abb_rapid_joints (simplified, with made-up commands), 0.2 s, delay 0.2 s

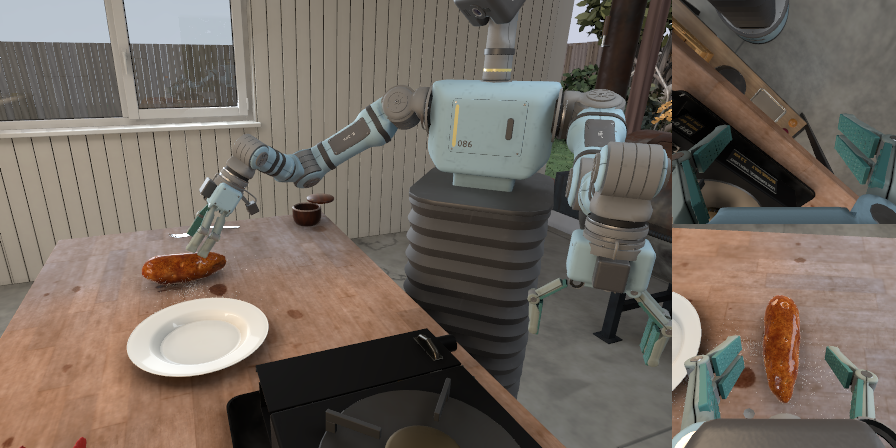R joints 22 51 95 28 -88 41, 459 -539 88, 44 -40 -81, -67 -74 0, 101. L joints 69 0 46 0 -114 0, 552 212 112, 0 0 -100, 0 100 0, 120. Torso joints 401. Camera 1137 119 457, -85 -40 -35, -42 91 0
T_ROB_R: MoveAbsJ [21.7,51.5,94.6,27.8,-87.8,40.8], v10, fine, tool0;
T_ROB_R: g_MoveTo 100.9;
T_ROB_L: MoveAbsJ [68.6,0.0,45.8,0.0,-114.4,0.0], v10, fine, tool0;
T_ROB_L: g_MoveTo 120.0;
Set_torso [401.4];

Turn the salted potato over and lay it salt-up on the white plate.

T_ROB_R: MoveAbsJ [24.7,44.5,79.6,21.6,-76.9,33.6], v300, fine, tool0;
T_ROB_L: MoveAbsJ [68.5,0.0,46.1,0.0,-114.6,0.0], v10, fine, tool0;
